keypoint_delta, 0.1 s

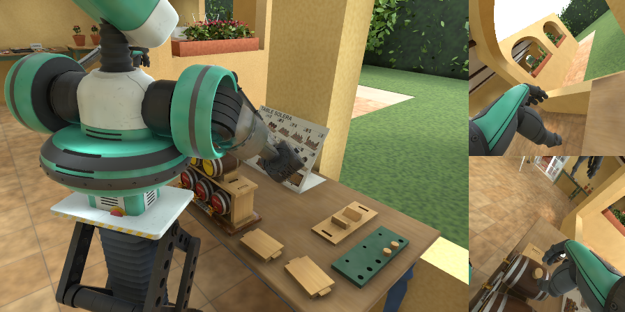R -101 404 1048, 0 100 0, -63 0 78, 35, tips 14 22 124, 24 72 126, 7 72 125, -10 40 66, -22 39 60. L -388 252 1318, -1 90 44, -21 43 -88, 81, tips 15 1 125, 21 -95 126, 4 -95 126, -13 -95 122, -27 -95 107. Base. Camera 712, 1 44 90, 100 -2 0

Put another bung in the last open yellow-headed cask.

R503499500503501496498501504t501499500i500500500m500501500r500500500l501500500 L500500500501498504499502496t500500500r500500500l500500500 B500500500
